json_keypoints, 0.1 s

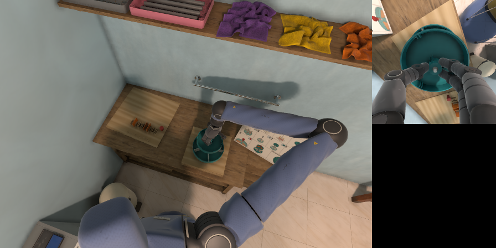R 597 -361 238, 2 3 -100, -58 82 1, 20, tips 0 -22 176, 15 20 178, -15 21 178. Base. Camera 108 -148 1371, 48 -5 -88, -11 -99 0
{"arm": {"points": [594.1, -365.1, 358.2, 608.0, -377.8, 238.0, 585.0, -345.1, 238.5], "thumb": [0.0, -22.0, 175.7], "index": [15.2, 20.0, 177.6], "middle": [-15.2, 21.1, 177.7]}, "base": [0.0, 0.0, 0.000]}

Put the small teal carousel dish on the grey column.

{"arm": {"points": [594.2, -365.1, 354.6, 604.0, -371.8, 234.5, 589.4, -351.2, 234.9], "thumb": [0.0, -3.0, 167.7], "index": [15.2, 4.9, 171.6], "middle": [-15.2, 5.4, 172.4]}}
